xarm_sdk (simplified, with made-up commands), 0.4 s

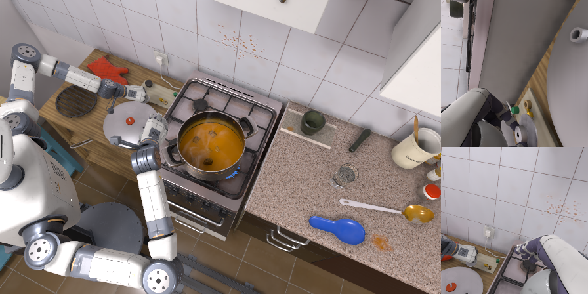R 459 37 433, -14 53 -84, 75 61 26, 96, tips 15 -12 123, 21 106 124, 4 106 125, -13 107 122, -28 104 102. L 532 446 93, 41 46 -79, -75 66 0, 8, tips 15 -30 124, 15 -62 125, 6 -45 63, -10 -43 56, -22 -42 51. Base. Camera 427 -516 1326, 24 38 -89, 89 -46 5
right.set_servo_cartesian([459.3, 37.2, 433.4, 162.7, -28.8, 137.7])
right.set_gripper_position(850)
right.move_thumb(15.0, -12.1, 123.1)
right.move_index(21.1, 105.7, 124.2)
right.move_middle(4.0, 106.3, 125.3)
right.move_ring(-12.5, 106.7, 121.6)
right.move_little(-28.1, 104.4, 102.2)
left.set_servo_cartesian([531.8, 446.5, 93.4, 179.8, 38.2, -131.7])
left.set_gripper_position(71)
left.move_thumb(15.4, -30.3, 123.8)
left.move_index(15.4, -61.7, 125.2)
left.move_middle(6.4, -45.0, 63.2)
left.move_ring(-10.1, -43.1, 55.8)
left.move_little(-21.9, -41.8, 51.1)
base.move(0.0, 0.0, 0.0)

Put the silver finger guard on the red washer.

right.set_servo_cartesian([459.4, 36.7, 433.2, 162.7, -28.8, 137.7])
right.move_thumb(14.9, -12.0, 123.1)
right.move_ring(-12.6, 106.7, 121.6)
left.set_servo_cartesian([444.8, 391.2, 99.7, 179.9, 38.0, -131.8])
left.set_gripper_position(0)
left.move_thumb(16.4, -43.8, 119.9)
left.move_index(17.4, -48.8, 121.3)
left.move_middle(6.4, -45.0, 63.1)
left.move_ring(-10.2, -43.4, 55.6)
left.move_little(-21.5, -41.8, 51.1)
base.move(0.0, 0.1, 0.0)
